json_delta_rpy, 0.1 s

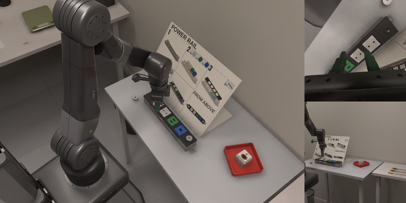R 427 -13 103, 0 -1 -100, 78 63 0, 42. Camera -56 -481 1005, 42 44 -80, 72 -69 0

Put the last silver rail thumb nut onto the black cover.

{"arm": {"position": {"x": -0.2, "y": 18.2, "z": 0.3}, "rotation": {"roll": -0.4, "pitch": -0.1, "yaw": 10.2}}}
